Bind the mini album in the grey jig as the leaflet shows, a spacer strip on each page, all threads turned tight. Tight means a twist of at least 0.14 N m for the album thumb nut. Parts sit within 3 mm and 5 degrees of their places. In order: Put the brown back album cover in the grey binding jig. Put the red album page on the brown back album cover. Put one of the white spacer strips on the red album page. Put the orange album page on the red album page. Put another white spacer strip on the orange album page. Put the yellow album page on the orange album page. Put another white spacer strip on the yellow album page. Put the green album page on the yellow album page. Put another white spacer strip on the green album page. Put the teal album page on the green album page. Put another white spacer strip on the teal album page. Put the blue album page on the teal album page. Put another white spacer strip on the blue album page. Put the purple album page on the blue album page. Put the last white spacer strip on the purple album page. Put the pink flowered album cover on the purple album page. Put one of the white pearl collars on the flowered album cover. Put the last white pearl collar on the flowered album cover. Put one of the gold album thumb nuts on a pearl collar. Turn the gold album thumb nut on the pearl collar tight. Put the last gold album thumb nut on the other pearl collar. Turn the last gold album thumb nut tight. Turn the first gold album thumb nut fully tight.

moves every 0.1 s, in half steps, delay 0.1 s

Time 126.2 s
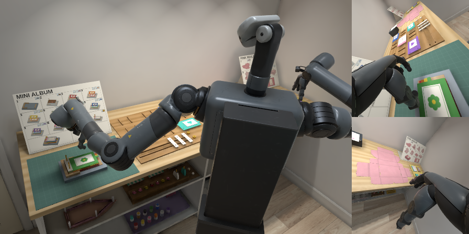C532 R662631525500600499521501598096t517487622i529606623m506607625r482607621e694612424 L413694481500600499441499419037t517490614i527417616m506457575r487460566e459642405

L591510562501472498500
L590508561500474500500
L590508561500474500500
L587510561503472499500
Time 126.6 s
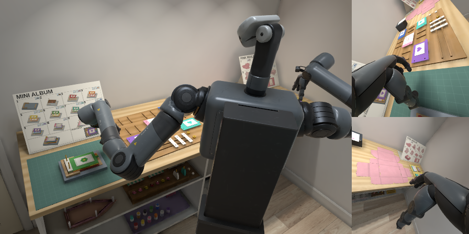C532 R662631525500600499521501598096t517487622i529606623m506607625r482607621e694612424 L433695495500600499459499409037t517491614i527417616m506457575r487460566e467648401

L587510561501472498500
L587510561500472500500
L585510560500472500500
L588510559500472500500
